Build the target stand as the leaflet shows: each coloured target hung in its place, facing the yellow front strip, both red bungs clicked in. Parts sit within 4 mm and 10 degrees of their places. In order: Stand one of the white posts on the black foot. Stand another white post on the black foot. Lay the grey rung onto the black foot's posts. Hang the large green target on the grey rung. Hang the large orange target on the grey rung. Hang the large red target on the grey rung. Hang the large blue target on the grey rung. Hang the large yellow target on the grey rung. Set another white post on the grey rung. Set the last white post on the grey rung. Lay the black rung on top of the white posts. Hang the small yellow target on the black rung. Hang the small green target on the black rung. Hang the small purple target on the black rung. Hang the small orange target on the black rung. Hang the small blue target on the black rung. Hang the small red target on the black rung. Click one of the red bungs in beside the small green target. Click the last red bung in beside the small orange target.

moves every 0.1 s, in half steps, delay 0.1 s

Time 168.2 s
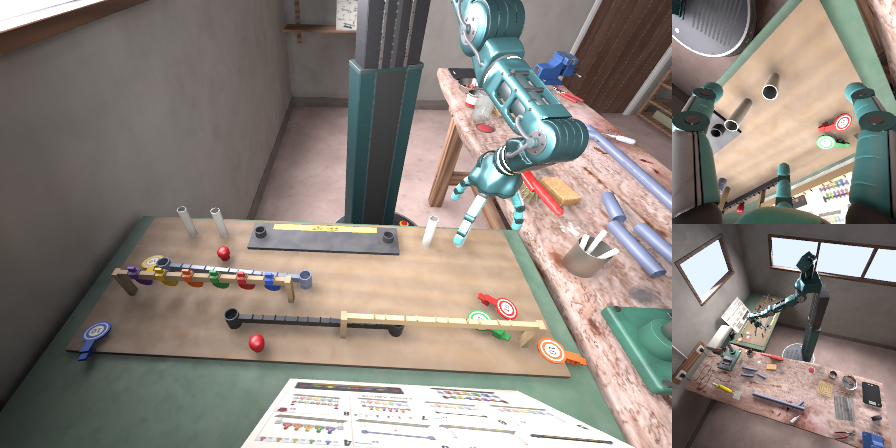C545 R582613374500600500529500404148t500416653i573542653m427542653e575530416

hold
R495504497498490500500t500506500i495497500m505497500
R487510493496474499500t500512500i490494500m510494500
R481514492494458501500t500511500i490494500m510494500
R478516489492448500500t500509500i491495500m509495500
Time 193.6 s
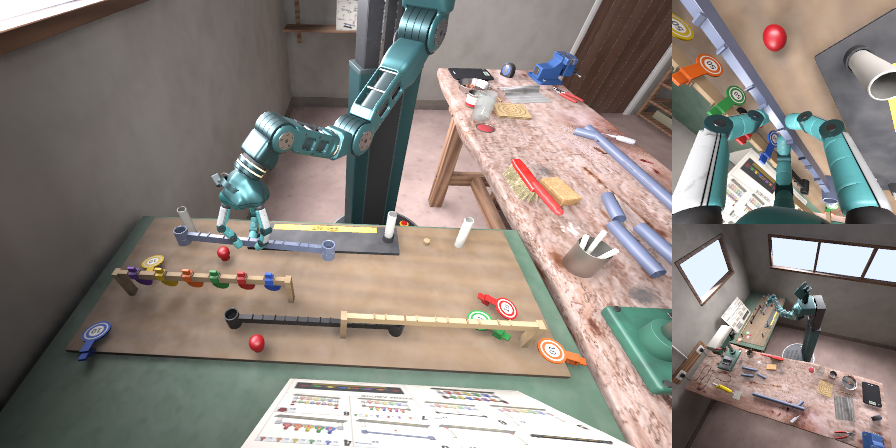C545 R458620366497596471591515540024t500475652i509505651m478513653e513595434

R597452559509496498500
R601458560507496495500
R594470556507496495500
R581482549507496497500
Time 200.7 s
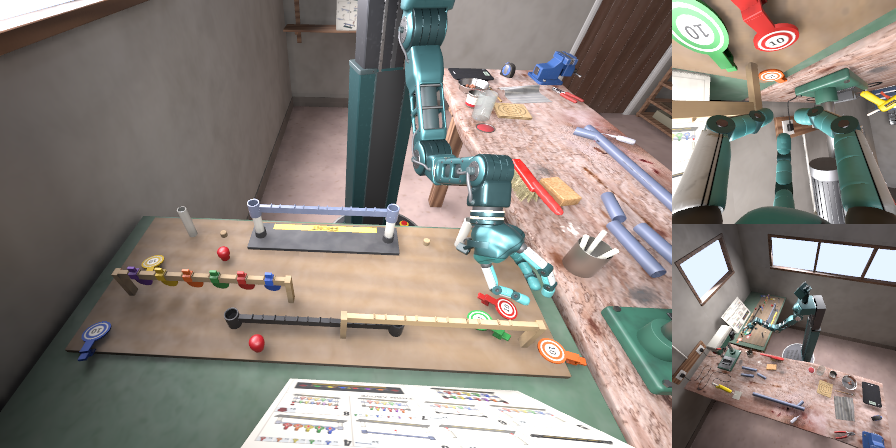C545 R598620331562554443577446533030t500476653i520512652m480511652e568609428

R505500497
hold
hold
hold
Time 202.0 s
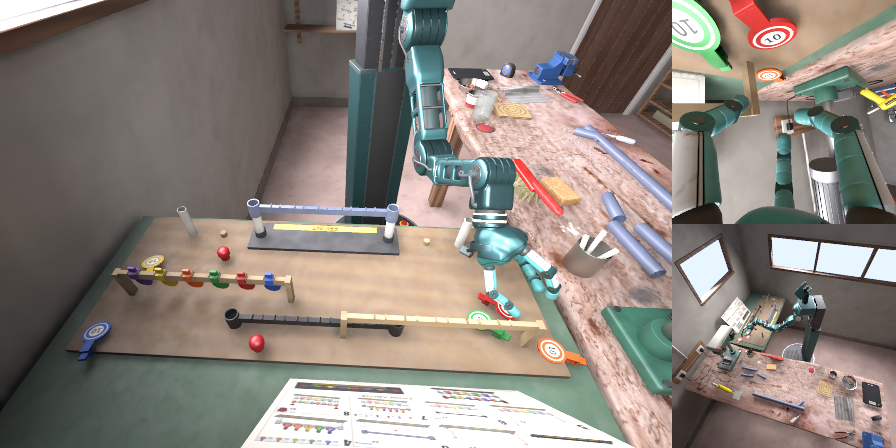C545 R599620330563553442577446534053t500443655i520512652m480511652e568609428

Rt500493500
Rt500494500
Rt500495500
Rt500501497
Rt500495499
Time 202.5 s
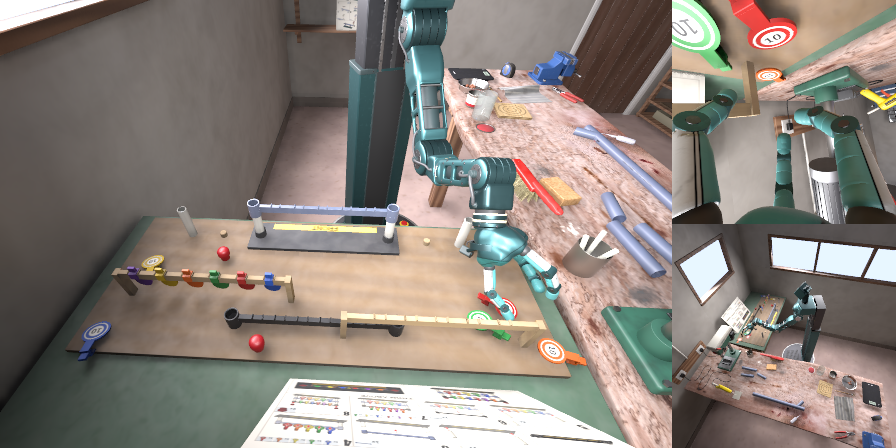C545 R599620330563553442577446534061t500431655i520512652m480511652e568609428

Rt500497500
Rt500500501
Rt500499501
Rt500497500
hold
Rt500496500
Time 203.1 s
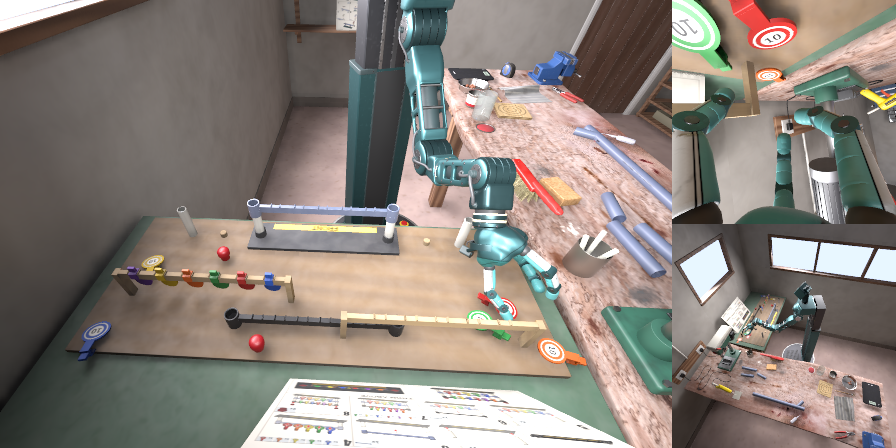C545 R599620330563553442577446534063t500427654i520512652m480511652e568609428

Rt500496500
Rt500496500
Rt500495499
Rt500495499
Rt500495499
R502502498t500496499
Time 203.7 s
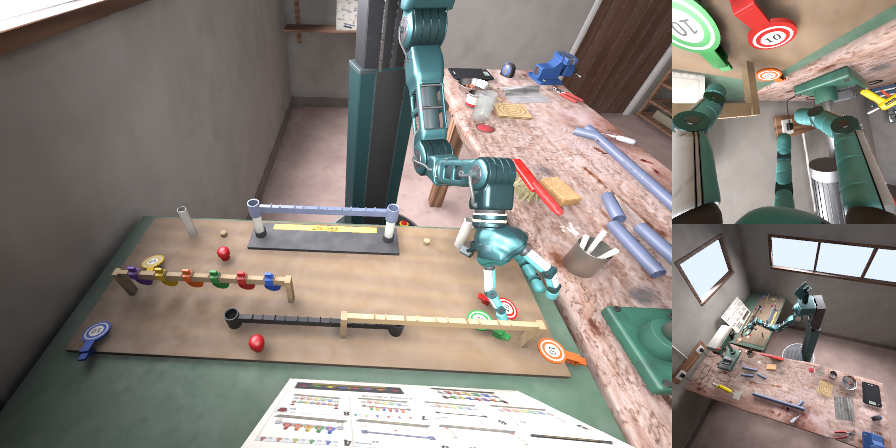C545 R599620330563553442577446534069t500418654i520512652m480511652e568609428

R510512490t500496499
R523520479t500495498
R529526472
R531530472t500496498
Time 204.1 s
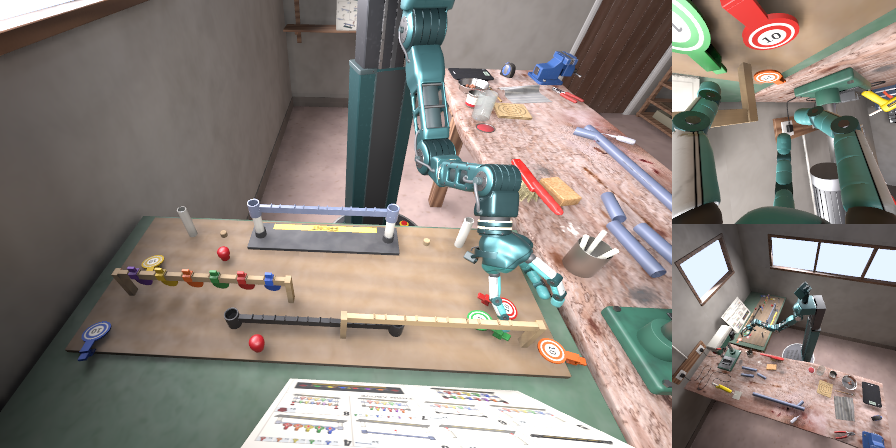C545 R603623327563553443577445534073t500413652i520512652m480511652e570607427

R523528479t500497499
R513526487
R505520495
R500514500
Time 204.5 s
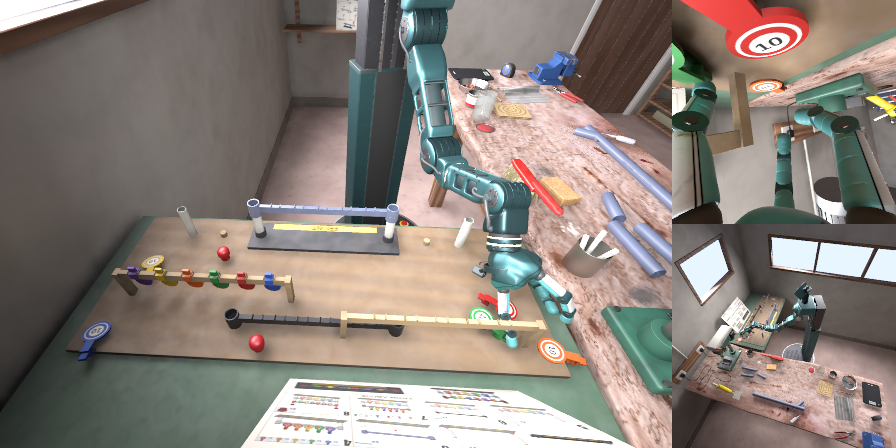C545 R607629323563553443577445534075t500409651i520512652m480511652e572605425

R495508505
R492504508t500499500
R487504513t500497499
R481504518t500495497
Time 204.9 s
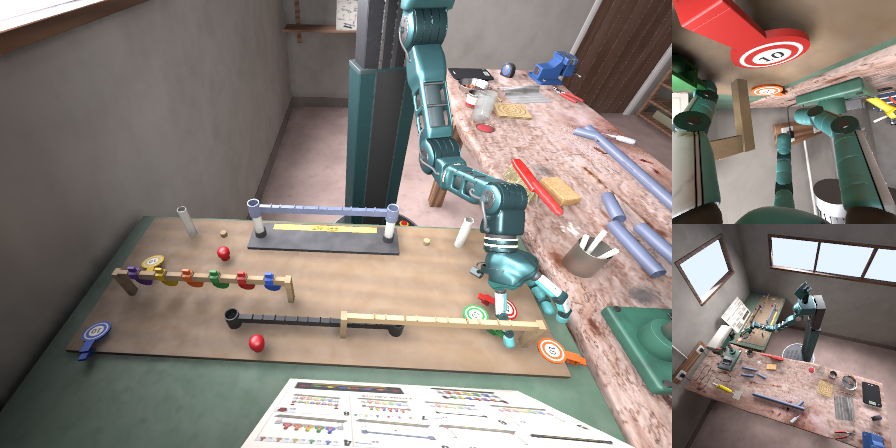C545 R606630324562553442577446534074t500410651i520512652m480511652e572606426

R476504523t500493496
R474504525t500492495
R474504525t500493496
R475504527t500496498
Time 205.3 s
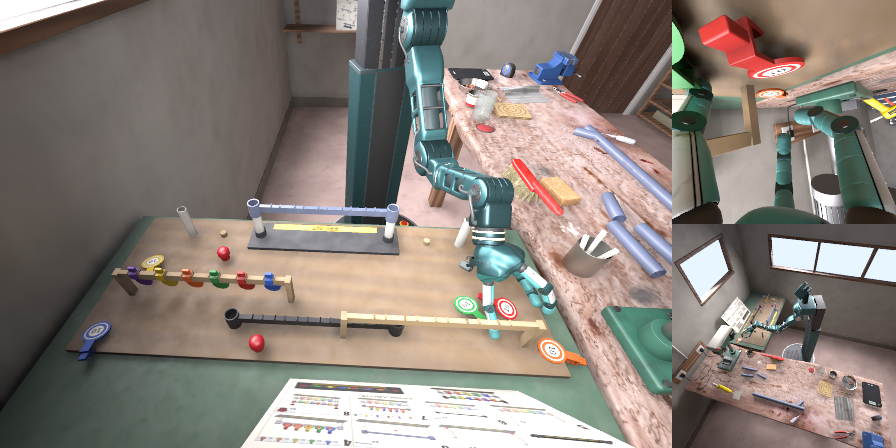C545 R601630329562552442577446534078t500405648i520512652m480511652e569610430

R473504527t500501501
R473504527t500506503
R473504527t500508504
R476504525t500508504
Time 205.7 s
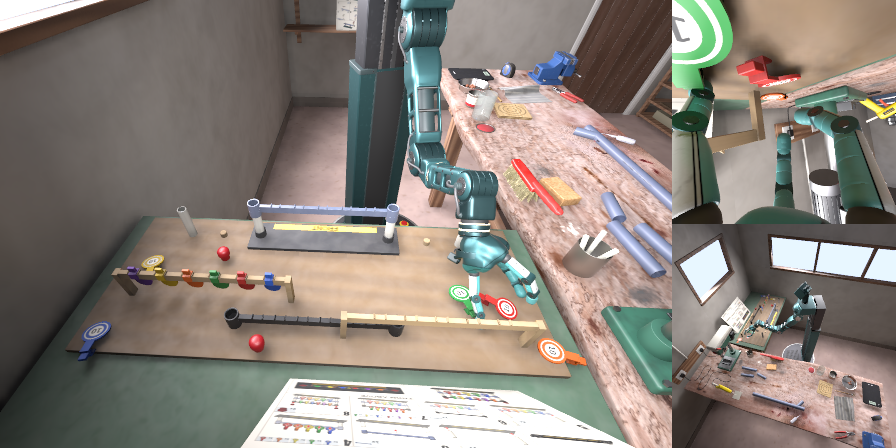C545 R596630334562553442577446534076t500408650i520512652m480511652e567614434

R479502522502500498500
R483502519t500500501
R490502510t500493497
R495500503t500490495
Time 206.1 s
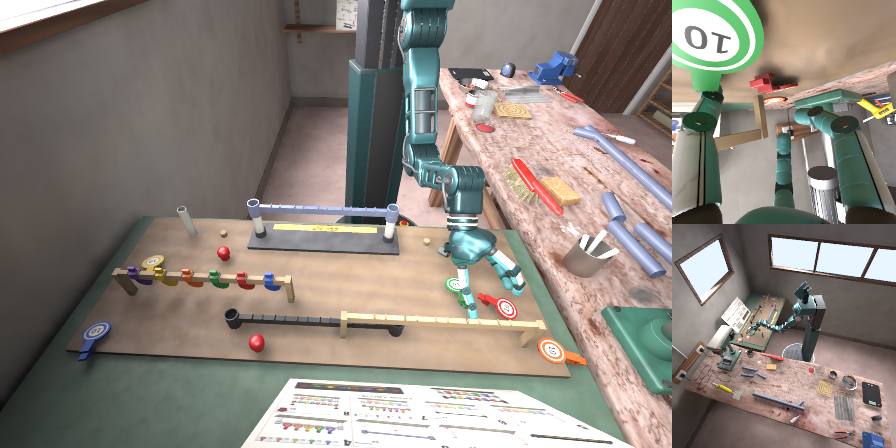C545 R591631339562553442577446534071t500414654i520512652m480511652e564617438

R500494498t500498498
R503486497t500498498
R498478500t500498498
R490474508t500498499
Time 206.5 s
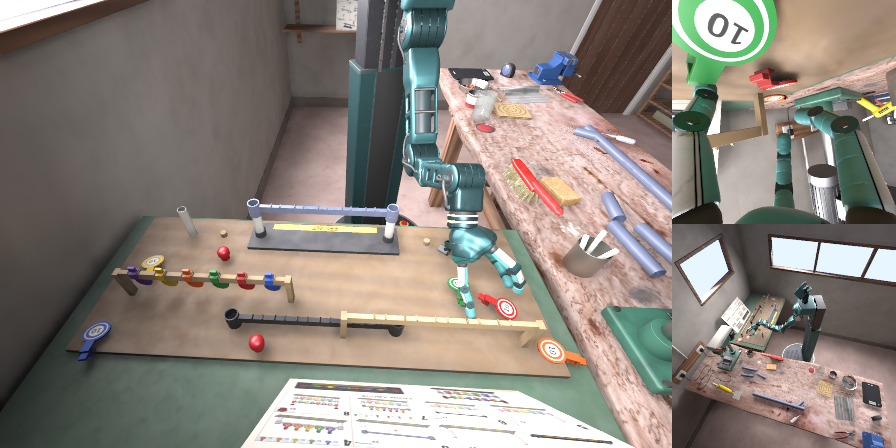C545 R592629339562553443577446533074t500410651i520512652m480511652e564616437

R479470520t500500501
R473470529
R474476525
R479484518t500501500
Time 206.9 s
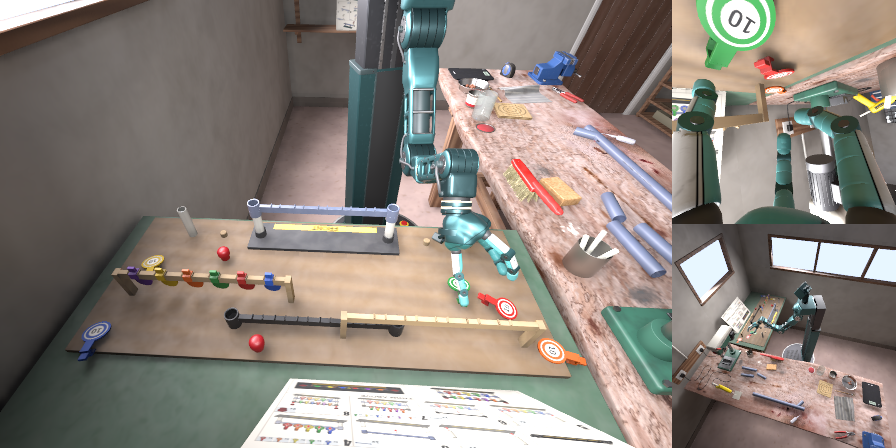C545 R587622343562553442577445533075t500409651i520512652m480511652e562617438

R487490511
R492494506
R495496503
hold
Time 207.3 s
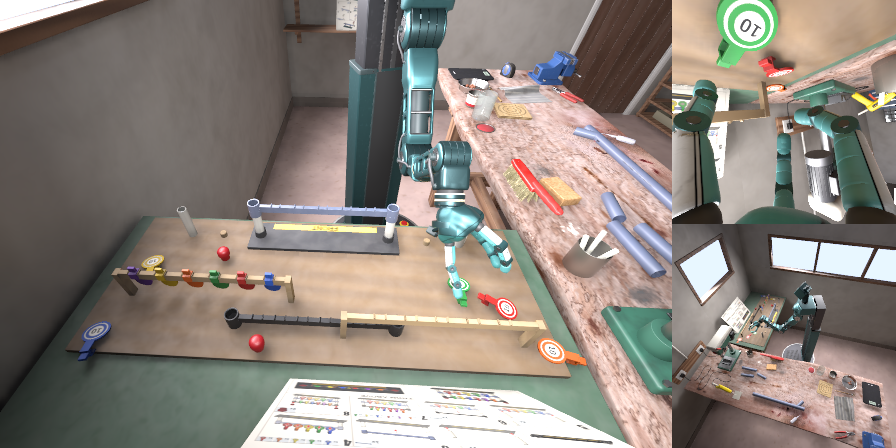C545 R584620345562553443577445533075t500409651i520512652m480511652e561617439

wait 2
Rt500501499
Rt500514505
Rt500515505
Rt500515505
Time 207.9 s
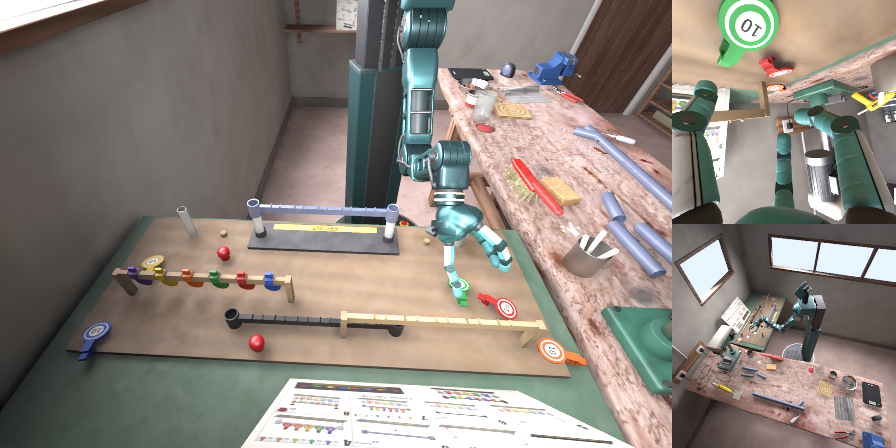C545 R584620345563553443577445533072t500413652i520512652m480511652e561617439

Rt500515503
Rt500515503
Rt500515502
Rt500515501
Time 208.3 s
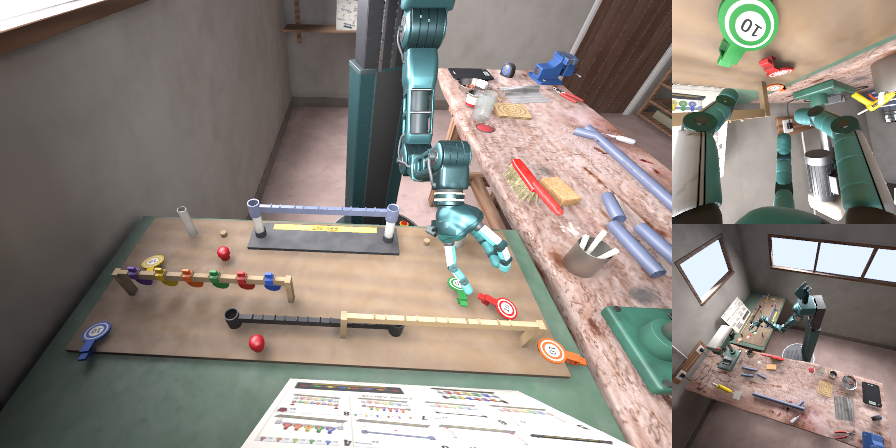C545 R584620345563553443577445533058t500434658i520512652m480511652e561617439

Rt500515500
Rt500515500
Rt500515499
Rt500515498
